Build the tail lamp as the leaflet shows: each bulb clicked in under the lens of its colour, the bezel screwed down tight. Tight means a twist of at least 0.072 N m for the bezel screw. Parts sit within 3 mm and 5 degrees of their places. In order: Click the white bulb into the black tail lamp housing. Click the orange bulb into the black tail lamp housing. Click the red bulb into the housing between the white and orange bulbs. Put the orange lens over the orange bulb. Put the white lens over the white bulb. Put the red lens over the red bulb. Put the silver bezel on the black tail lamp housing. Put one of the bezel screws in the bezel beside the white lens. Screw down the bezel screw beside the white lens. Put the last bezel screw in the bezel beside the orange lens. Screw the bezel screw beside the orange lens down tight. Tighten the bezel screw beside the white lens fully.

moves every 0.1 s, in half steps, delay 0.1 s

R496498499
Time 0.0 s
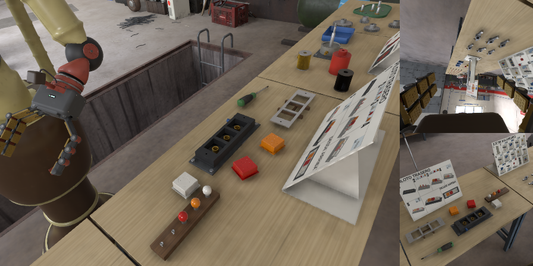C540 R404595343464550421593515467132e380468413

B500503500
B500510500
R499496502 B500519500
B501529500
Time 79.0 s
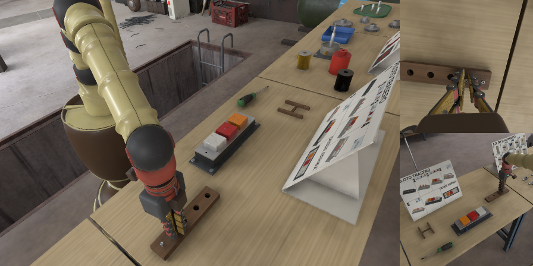C540 R474649333500600500451500413008e424541419

R499462502
R499458502
R499470502
hold
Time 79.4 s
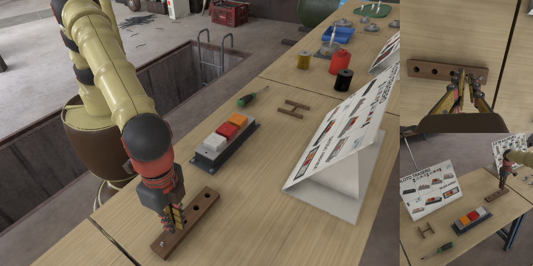C540 R474642333500600500451500413008e423539420

hold
hold
R502476513500512500500
R505458524500528500500
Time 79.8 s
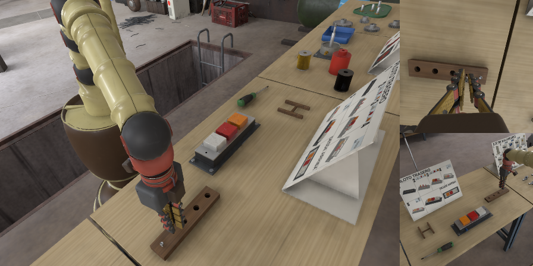C540 R474642333500600500451500413008e423539420

R512454545498548499500
R515468561500564500500
R518482568500574500500
R517490563502576499500
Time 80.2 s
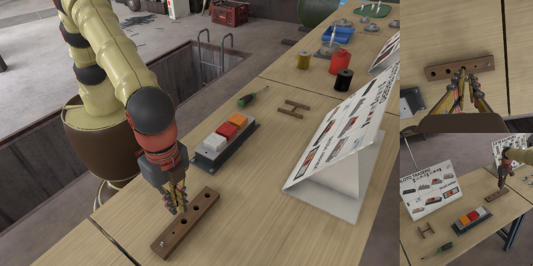C540 R477634343501600499423500437008e422533427

R514496558502576499500
R513494556502578499500
R513496554502578501500
R514496552500576500500
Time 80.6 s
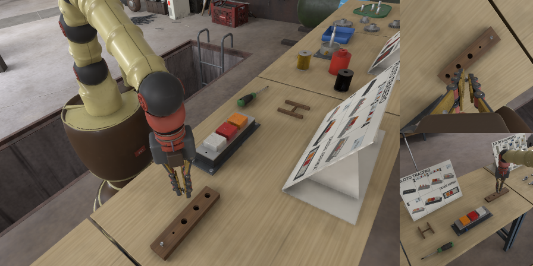C540 R480634354501600500401501487008e422528434

R514498552500576500500
R512496551502576499500
R512496551502578499500
R512496550502578501500
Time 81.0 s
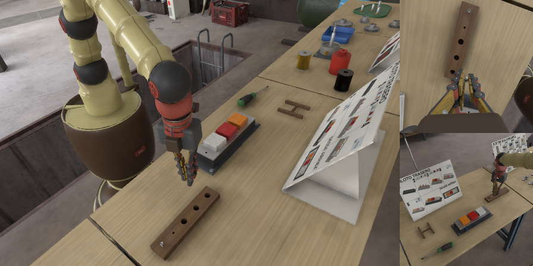C540 R484634364501600500408501540008e421524440

R512496551500576500500
R514496552501576498500
R513496554501576498500
R513496554502576499500
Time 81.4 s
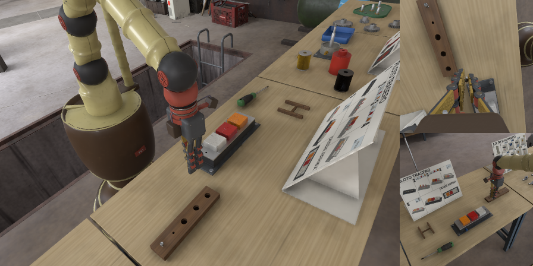C540 R487634375501600499442501582008e421521446

R514496558502576501500
R515498563502576501500
R518498568502576501500
R517500570502572499500
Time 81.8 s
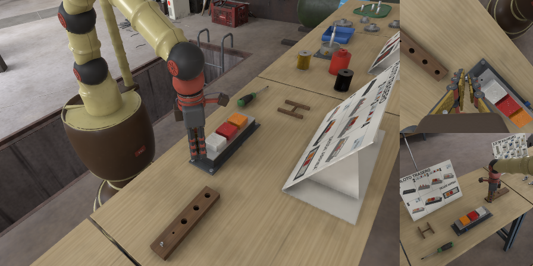C540 R490634387500600499492501600008e421519452

R516506559501552498500
R508512542500530500500
R504510522500512500500
hold
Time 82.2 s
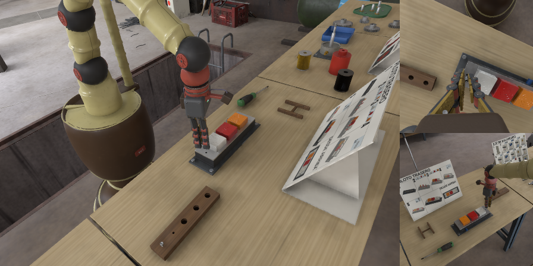C540 R493636398500600499525501597008e421517458

hold
hold
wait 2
R496498499
hold
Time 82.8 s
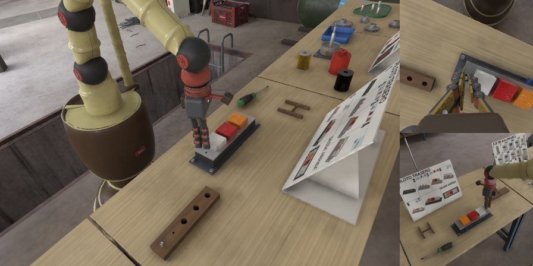C540 R494636398500600499525501597008e421517458

hold
hold
R496500499
R496504499
R496508499
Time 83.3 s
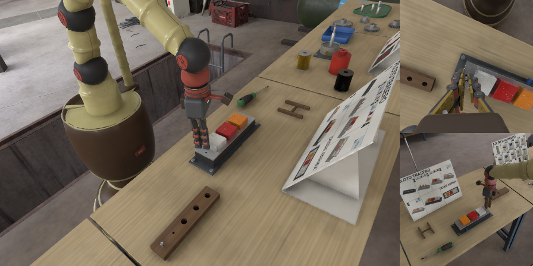C540 R493637398501600499525500597008e421517458

R498508499
R498508499
R498508499
R498506499
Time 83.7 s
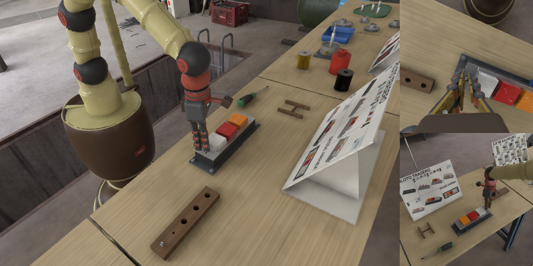C540 R493639398500600500525500597008e422518457

R498506501
R496504501
R496504501
R498502499
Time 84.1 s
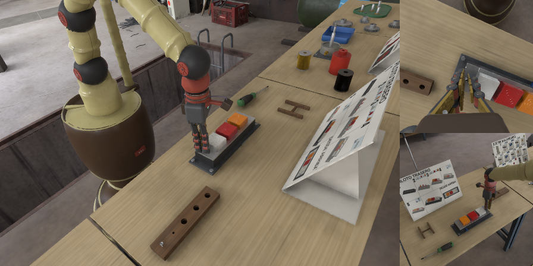C540 R493641398500600499525500597008e422518457

R498504499
R498506499
R498504499
R496502499
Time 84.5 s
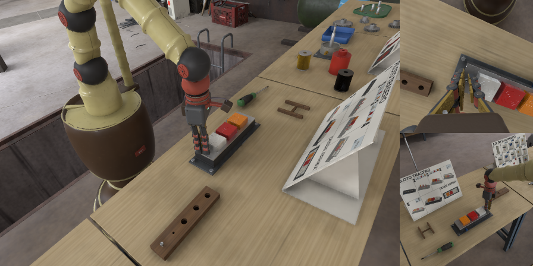C540 R493642398501600500525500597008e423519456

R498496499
R496496499
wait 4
R496496499500502500505
hold
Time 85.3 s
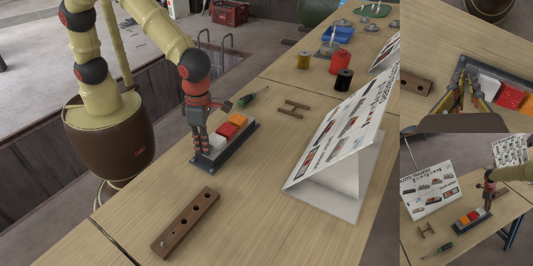C540 R493643398501600500525500597008e423519456

hold
hold
R498498499500502500500
R499498502500520500500
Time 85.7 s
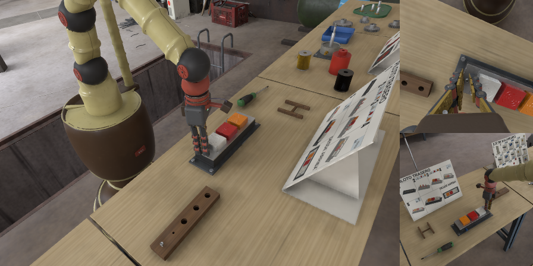C540 R493642397501600500526500597013e423519456

R499498504500540500500
R499498504500534500500
R498496501500512500500
R497496497500462500500
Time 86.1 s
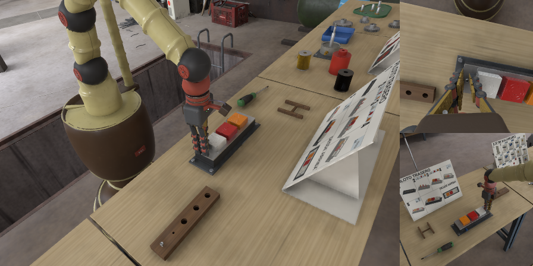C540 R493643398500600499544500590013e423519457

R497496495500416500500
R497498495500392500500
R498498493500386500500
R500498494500386500500
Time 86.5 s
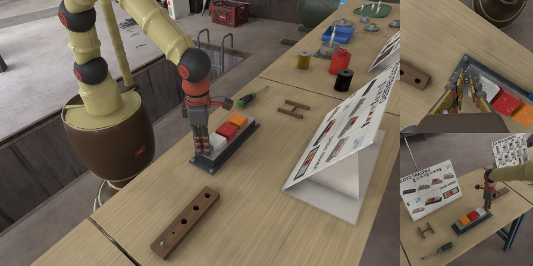C540 R493643397500600500499500600013e423519456

R500496494500386500495
R501496496498386499500
R501496496498390499500
R500496500500426500500
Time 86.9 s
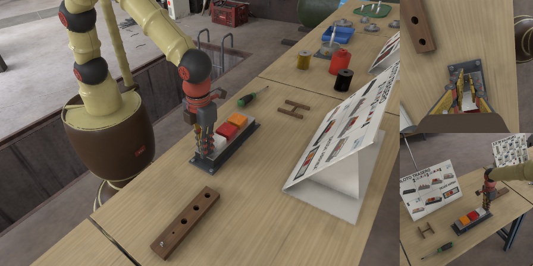C540 R494643396500600499427501568013e423519455

R498498499500474500500
R495498503502536501497
R493498504502584501500
R492498506502610499500
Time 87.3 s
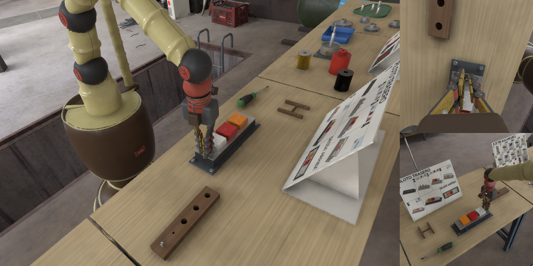C540 R494643396501600499413501549008e424520455

R492498506500614500500
R494498507500614500500
R496498507502614501505
R498498508502616499500
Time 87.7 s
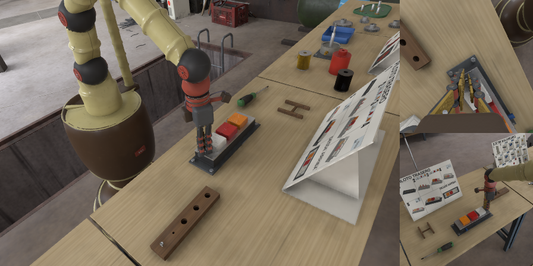C540 R493643397501600499473501596008e423519456

R498498506502610501500
R499498504500574500500
R498498501500526500500
R499496498500464500500
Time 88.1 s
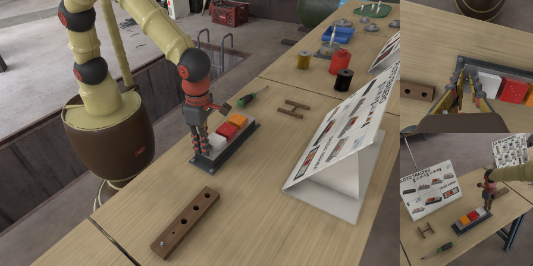C540 R493643398500600500543500590013e423519457

R497494495500416500500
R498496493498392499500
R498496493498386499500
R497496495500386500500
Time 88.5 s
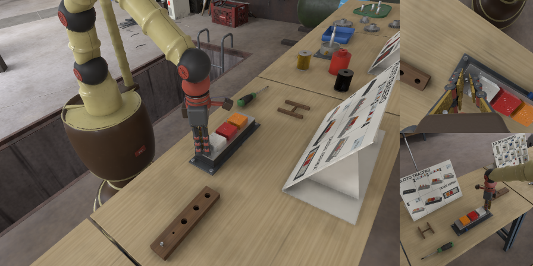C540 R493643397501600500499500600013e423519456

R500496494500386500494
R502498494500386500500
R503498497498390499500
R501496498498426499500
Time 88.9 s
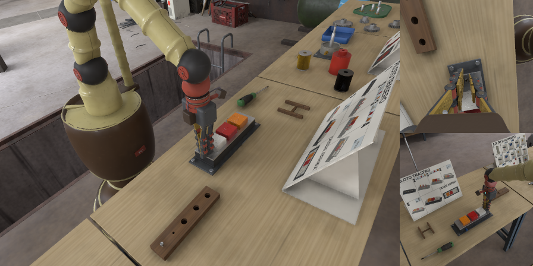C540 R494643396501600500427501568013e423520455

R498496499500474500500
R495496503502534501500
R493496504502582501500
R492496506500608500497
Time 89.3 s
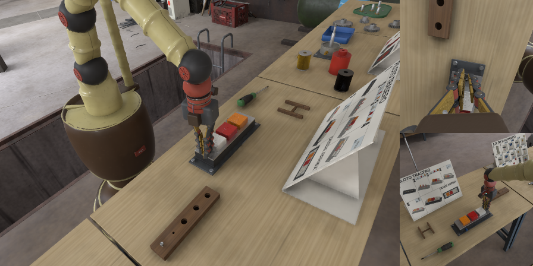C540 R494643396501600500413501549008e423520455

R492496506500616500500
R494496507500616500500
R496496507502616499505
R496496507502614499500
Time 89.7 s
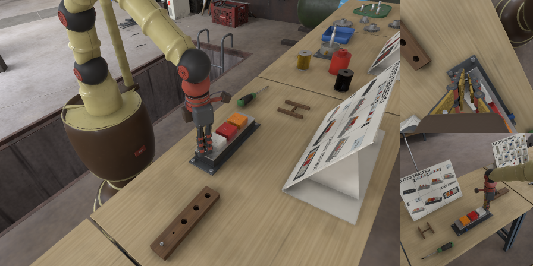C540 R493643397501600499473501596008e423519456

R498496506502610501500
R499496504500574500500
R498496501500526500500
R496498499500464500500
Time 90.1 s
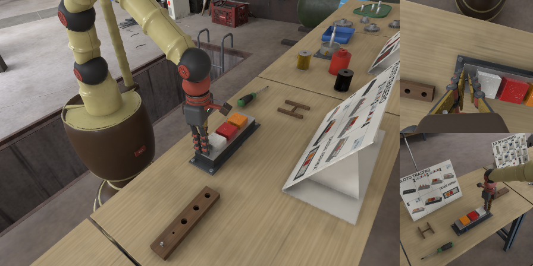C540 R493643398501600499543500590011e423519457

R497498495500416500500
R498498493500392500500
R498496493500386500500
R498496493498386499500
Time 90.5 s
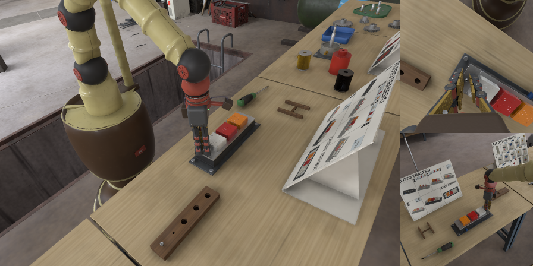C540 R493643397501600500499500600013e423519456

R500496494498386499494
R501496496500386500500
R503498497499390502500
R501498498500426500500
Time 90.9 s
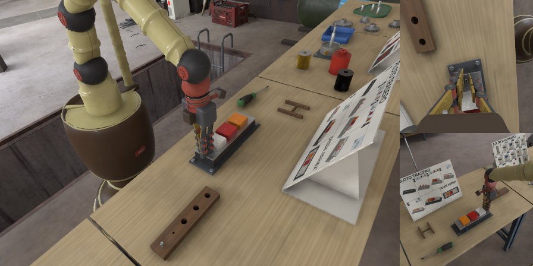C540 R494643396501600500427501568013e423520456

R498498501500474500500
R495498503500534500500
R493498504500582500497
R492498506500610500500
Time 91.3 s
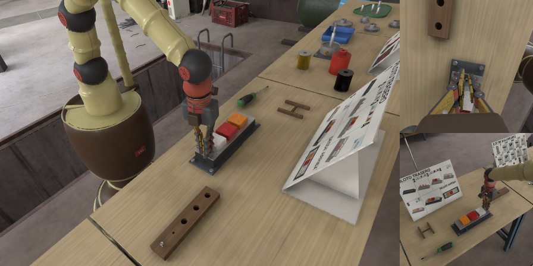C540 R494643396501600500413501549008e423520455

R492498506502616501500
R494498507502614499500
R496498507501614498505
R496498507500614500500
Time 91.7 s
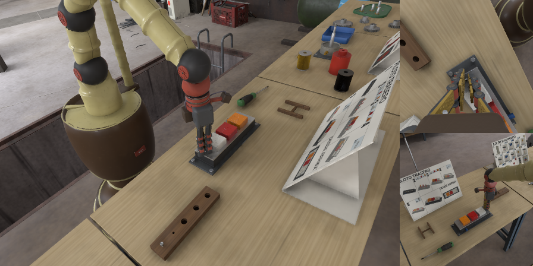C540 R493643397501600500473500596007e423520456

R498498506502610501500
R499498504502574501500
R498498501500532500500
hold
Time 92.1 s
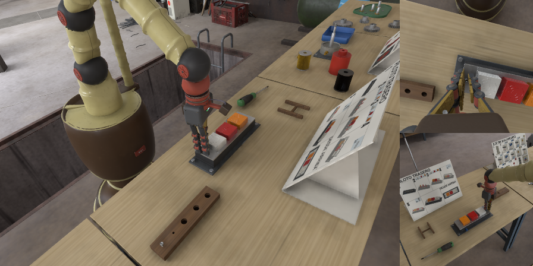C540 R493643398501600499543500590009e423519457

hold
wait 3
R498498499
R498500499
hold
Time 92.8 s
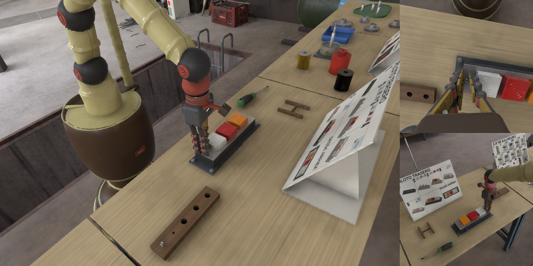C540 R493643398501600499545501589013e423519457

R498500499
R498500499
R498496499
hold
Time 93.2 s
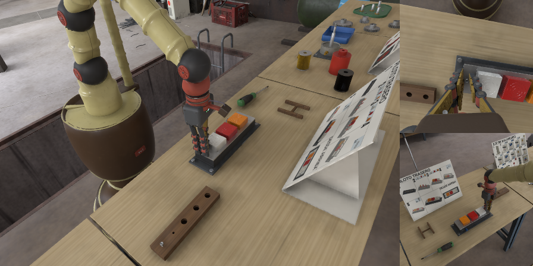C540 R493643398501600499545500589013e423520457

hold
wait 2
R498498501
R498498501500496500500
R496498499500464500500
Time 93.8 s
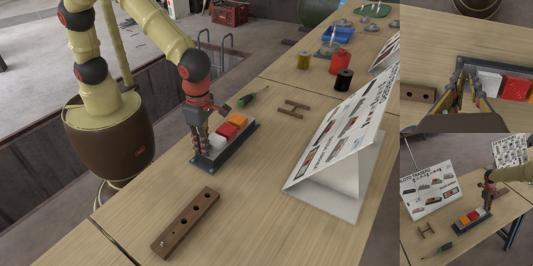C540 R493643398501600499545500589013e423519457

R497498497500420500500
R497498495500394500500
R498498493500386500500
R498498493500386500500
